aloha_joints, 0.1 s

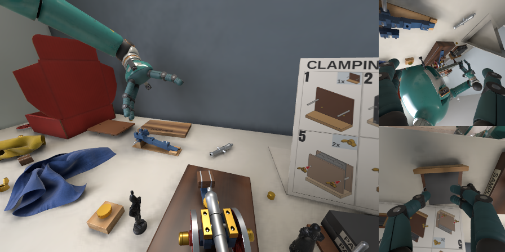R joints 87 49 -74 114 87 -85 -42, 390 -84 123, 3 2 -100, -58 81 -1, 38, tips 0 -31 146, 12 24 146, -12 24 147. L joints 66 94 -83 77 -19 85 -63, 375 407 161, -9 -82 -56, 76 -42 49, 126, tips 0 87 139, 12 -86 139, -12 -85 140. Torso joints 485. Base. Head 45 25. Camera 174 65 255, 64 64 -42, 71 -71 0
[1.144, 1.634, -1.456, 1.337, -0.324, 1.491, -1.107, 1.00, 0.000, 0.087, 0.139, 0.012, -0.086, 0.139, -0.012, -0.085, 0.140, 1.522, 0.858, -1.291, 1.994, 1.519, -1.486, -0.739, 0.30, 0.000, -0.031, 0.146, 0.012, 0.024, 0.146, -0.012, 0.024, 0.147, 0.485, 0.000, 0.000, 0.000, 0.784, 0.435]

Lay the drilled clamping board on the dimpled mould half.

[1.156, 1.667, -1.452, 1.308, -0.512, 1.482, -1.169, 1.00, 0.000, 0.087, 0.139, 0.012, -0.086, 0.140, -0.012, -0.086, 0.140, 1.522, 0.858, -1.291, 1.993, 1.519, -1.486, -0.739, 0.21, 0.000, -0.022, 0.144, 0.012, 0.016, 0.144, -0.012, 0.015, 0.145, 0.485, 0.000, 0.000, 0.000, 0.784, 0.435]
